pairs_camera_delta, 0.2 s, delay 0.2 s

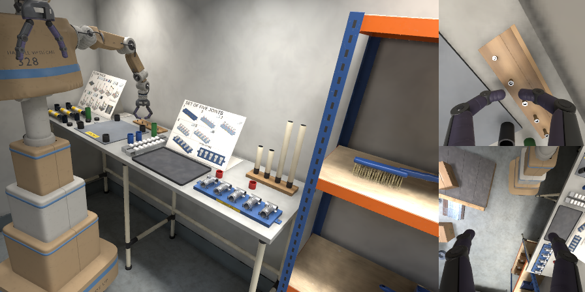R -539 -282 851, -11 92 39, 39 -32 86, 126, tips 0 -74 146, 0 74 147. L -525 -183 1896, -11 91 39, 93 -5 37, 19, tips 0 18 130, 0 -18 131. Base. Camera 670, 10 -92 -39

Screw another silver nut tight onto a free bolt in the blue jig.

R: position x=+0 y=+0 z=+0 | L: position x=-3 y=+8 z=+9 rotation rx=-0.1 ry=+0.4 rz=+0.3 thumb thumb_x=+0 thumb_y=+0 thumb_z=+0 index index_x=+0 index_y=-1 index_z=+0 | base forward=+0 left=+0 turn_left=+0.0
